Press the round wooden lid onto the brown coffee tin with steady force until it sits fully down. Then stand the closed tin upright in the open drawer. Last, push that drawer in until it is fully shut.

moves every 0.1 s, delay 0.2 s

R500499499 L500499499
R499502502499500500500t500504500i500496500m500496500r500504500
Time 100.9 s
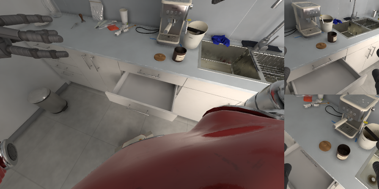C558 R565513344474555580591486539126t518426647i518574647m482574647r482426647e642526268 L439534319578527556559498419126t518574647i518426647m482426647r482574647e383588245

R498508506498500500500t500507500i500493500m500493500r500507500
R495517513496499499500t500510500i500491500m500491500r500509500
R492526519495499498500t500510500i500490500m500490500r500510500
R489534525493499498500t500508500i500490500m500490500r500510500
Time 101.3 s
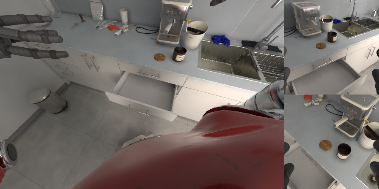C558 R564516346474556579591487539120t518432647i518568647m482568647r482432647e642526269 L439534319578527556559498419126t518574647i518426647m482426647r482574647e383588245

R487541529492499498500t500506500i500489500m500489500r500511500
R487544532491498498500t500505500i500489500m500489500r500511500
R487543532491499498500t500506500i500489500m500489500r500511500
R487543532491499497500t500507500i500489500m500489500r500511500
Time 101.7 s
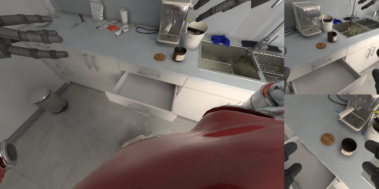C558 R560531356475565572590488542097t518442647i518555647m482555647r482445647e640525276 L439534319578527556559498419126t518574647i518426647m482426647r482574647e383588245

R487543531491499497500t500507500i500489500m500489500r500511500
R487544531491498498500t500508500i500496500m500496500r500504500
R487543531491498498500t500508500i500496500m500496500r500504500
R487542531491499498500t500509500
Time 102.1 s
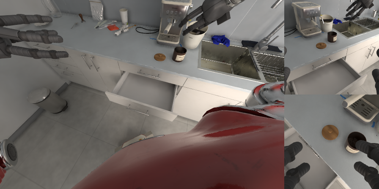C558 R554553371476576560588492546073t518452647i518542647m482542647r482459647e635529294 L439534319578527556559498419126t518574647i518426647m482426647r482574647e383588244

R487542530492499497500t500501500i500491499m500491499r500509499
R487543531492499497500t500512498i500476495m500476495r500524495
R487543531492499498500t500502500i500501500m500501500r500499500
R487542532491499498500e474522531
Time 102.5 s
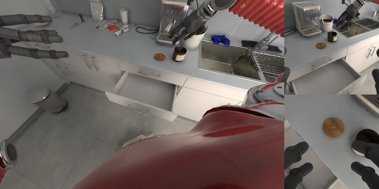C558 R548571384478584549587495549055t518460647i518531646m482531646r482469646e627538309 L439534319578527556559498419126t518574647i518426647m482426647r482574647e383588244

R486540533492499498500
R485538536493499498500i500505500m500505500r500495500
R484538538494499498500
R485532538496499499500
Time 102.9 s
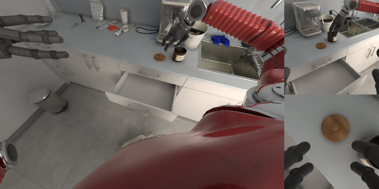C558 R543587396479590539586498550061t518461647i518538647m482538647r482462647e619546319 L439535319578527556559498419126t518574647i518426647m482426647r482574647e383588244

R485526536497499499500
R488518530
R491511521500500500500
R496504511500500500500
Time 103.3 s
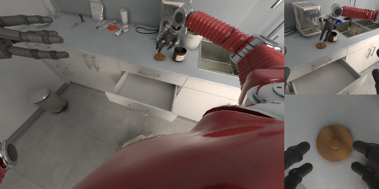C558 R536602413480593532585500552062t518461647i518539646m482539646r482461646e601555331 L439535319578527556559498419126t518574647i518426647m482426647r482574647e383588244

R499500504 L501498499
hold
hold
hold
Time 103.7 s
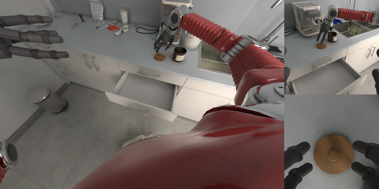C558 R535603416480593532585500552062t518461647i518539646m482539646r482461646e598556333 L439535320578527556559498419126t518574647i518426647m482426647r482574647e383588244

hold
hold
R501497499
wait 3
R500501500t500502499i500498500m500498500r500502500
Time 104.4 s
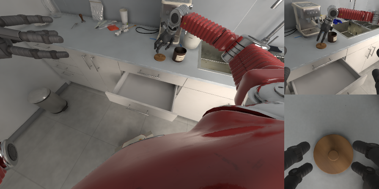C558 R535603416480593532585500552062t518461647i518539646m482539646r482461646e598556333 L439535320578527556559498419126t518574647i518426647m482426647r482574647e383588244

R500505501t500505499i500495500m500495500r500505500
R500511502t500505500
R500515502t500505500i500495500m500495500r500505500
R500516503t500505500i500495500m500495500r500505500
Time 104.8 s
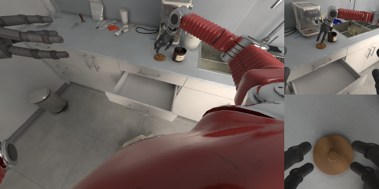C558 R535605416480593532586500552054t518465646i518535647m482535647r482465647e598557333 L439535320578527556559498419126t518574647i518426647m482426647r482574647e383588244

R500515504t500505500i500495500m500495500r500505500
R499513503t500505500i500495500m500495500r500505500
R498512503t500505500i500495500m500495500r500505500
R498509503t500505500i500495500m500495500r500505500
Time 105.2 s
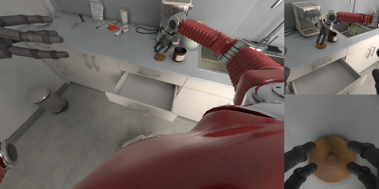C558 R535611418480593532585500552044t518471646i518531647m482531647r482469647e596559333 L439535320578527556559498419126t518574647i518426647m482426647r482574647e383588244

R498506502t500504500i500495500m500495500r500505500
Rt500504500i500495500m500495500r500505500
Rt500504500i500495500m500495500r500505500
Rt500504500i500495500m500495500r500505500
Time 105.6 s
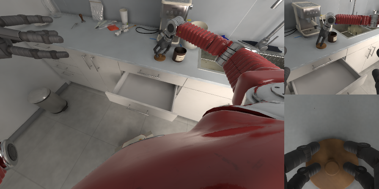C558 R534616419480593532585500552031t518477646i518524647m482524647r482476647e594561334 L439535320578527556559498419126t518574647i518426647m482426647r482574647e383588244

Rt500504500i500495500m500495500r500505500
Rt500504500i500495500m500495500r500505500
Rt500504500i500495500m500495500r500505500
Rt500504500i500495500m500500499r500500499
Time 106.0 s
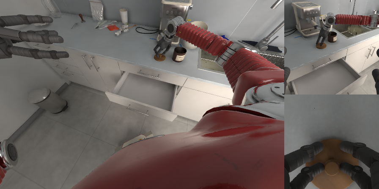C558 R534615419480593532585500552021t518482646i518519647m482519647r482481647e594561334 L439535320578527556559498419126t518574647i518426647m482426647r482574647e383588244

Rt500504500i500495500m500500499r500500499
Rt500504500i500495500
Rt500504500i500495500
Rt500504500i500495500m500500501r500500501
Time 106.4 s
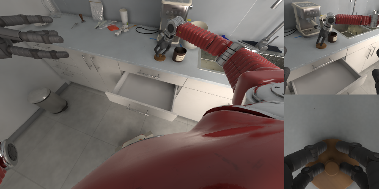C558 R534615419480593532585500552009t518487646i518512647m482520646r482481646e594561334 L439535320578527556559498419126t518574647i518426647m482426647r482574647e383588244

Rt500504500i500495500m500500501r500500501
Rt500504500i500495500m500499500r500501500
Rt500504500m500500499r500500499
Rt500502499i500496498m500494498r500506498
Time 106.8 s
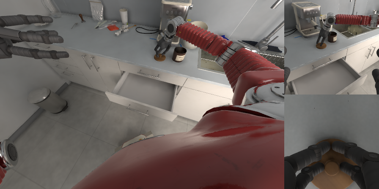C558 R534615419480593532585500552000t518492646i518507647m482520647r482480647e594561334 L439535320578527556559498419126t518574647i518426647m482426647r482574647e383588244

Rt500510495i500484491m500482493r500518493
Rt500504497i500492495m500490497r500510497
Rt500501499i500496498m500495499r500505499
R501494499i500497499m500495499
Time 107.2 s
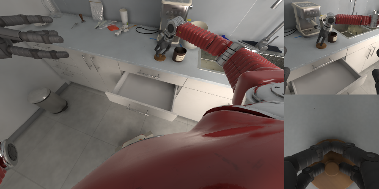C558 R534615419480593532585500552000t518494646i518505646m482518646r482482646e594561334 L439535320578527556559498419126t518574647i518426647m482426647r482574647e383588244

R501488499
R502478498
R503472496
R505465492
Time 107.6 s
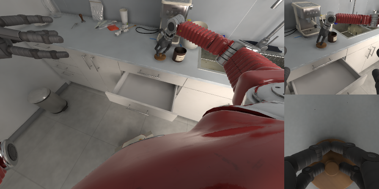C558 R535611419480593532585500552000t518493646i518506646m482518647r482482647e595559334 L439535320578527556559498419126t518574647i518426647m482426647r482574647e383588244

R507462489
R509463489
R507469490
R505478493500500500500
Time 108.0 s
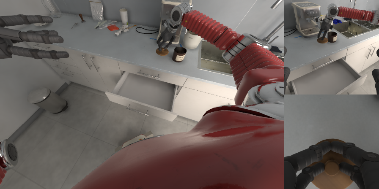C558 R537597415480593532586500552000t518493646i518506646m482518647r482482647e600554333 L439535320578527556559498419126t518574647i518426647m482426647r482574647e383588244

R504484495
R502491497
hold
hold
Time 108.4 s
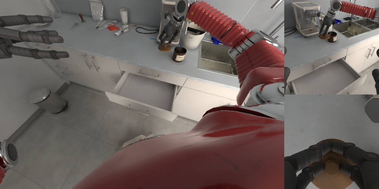C558 R539591413480593533586500552000t518493646i518506646m482518647r482482647e602552332 L439535320578527556559498419126t518574647i518426647m482426647r482574647e383588244

hold
hold
hold
Ri500496498
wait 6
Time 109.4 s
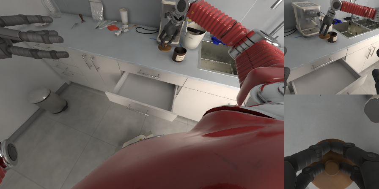C558 R539591413480593532586500552000t518492646i518505646m482518647r482482647e602552332 L439535320578527556559498419126t518574647i518426647m482426647r482574647e383588244

hold
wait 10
R504498499500502500500i500497498
R508498499500505500500
R515499499500508500500i500497499
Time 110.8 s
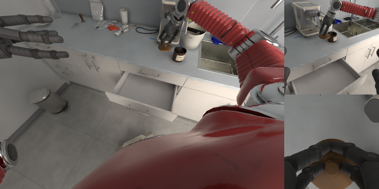C558 R539591413481593532586500552000t518492646i518505646m482518647r482482647e602552332 L439535320578527556559498419126t518574647i518426647m482426647r482574647e383588244

R520499498500511500500
R526498498500515500500
R529498498500517500500
R531499498500518500500
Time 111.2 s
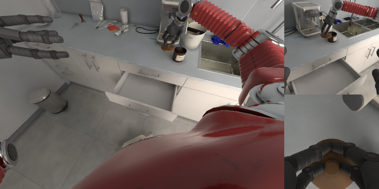C558 R547591413486593535593500537000t518493646i518506646m482518647r482482647e606551329 L439535320578527556559498419126t518574647i518426647m482426647r482574647e383588244

R531500498500518500500
R530499498500518500500
R531499499500518500500
R527499499500515500500
